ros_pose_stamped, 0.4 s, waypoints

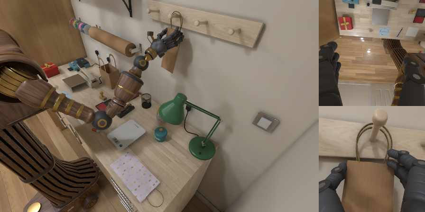R 748 -452 623, 87 -10 48, -18 -98 12, 79, tips 0 -59 144, 23 39 146, 0 38 146, -23 53 146. L 342 515 764, 0 0 -100, 0 -100 0, 126, tips 0 76 145, 23 -74 147, 0 -74 147, -23 -74 147. Camera 88 -991 879, 54 51 -67, 70 -71 2
right_pose: {position: {x: 0.7477, y: -0.4517, z: 0.6228}, orientation: {x: 0.508, y: 0.005, z: 0.854, w: 0.107}}
right_gripper: {position: 0.0794}
right_thumb: {thumb_x: 0.0000, thumb_y: -0.0587, thumb_z: 0.1445}
right_index: {index_x: 0.0230, index_y: 0.0387, index_z: 0.1459}
right_middle: {middle_x: 0.0000, middle_y: 0.0384, middle_z: 0.1459}
right_ring: {ring_x: -0.0230, ring_y: 0.0528, ring_z: 0.1462}
left_pose: {position: {x: 0.3419, y: 0.5146, z: 0.7638}, orientation: {x: -1.000, y: 0.000, z: -0.001, w: 0.001}}
left_gripper: {position: 0.1261}
left_thumb: {thumb_x: 0.0000, thumb_y: 0.0758, thumb_z: 0.1449}
left_index: {index_x: 0.0230, index_y: -0.0741, index_z: 0.1465}
left_middle: {middle_x: 0.0000, middle_y: -0.0741, middle_z: 0.1465}
left_ring: {ring_x: -0.0230, ring_y: -0.0741, ring_z: 0.1465}

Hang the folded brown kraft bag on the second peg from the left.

right_pose: {position: {x: 0.7454, y: -0.4523, z: 0.6223}, orientation: {x: 0.509, y: 0.005, z: 0.854, w: 0.108}}
right_gripper: {position: 0.0646}
right_thumb: {thumb_x: 0.0000, thumb_y: -0.0562, thumb_z: 0.1450}
right_index: {index_x: 0.0230, index_y: 0.0384, index_z: 0.1459}
right_middle: {middle_x: 0.0000, middle_y: 0.0381, middle_z: 0.1459}
right_ring: {ring_x: -0.0230, ring_y: 0.0498, ring_z: 0.1467}
left_pose: {position: {x: 0.3420, y: 0.5146, z: 0.7638}, orientation: {x: -1.000, y: 0.000, z: -0.002, w: 0.001}}
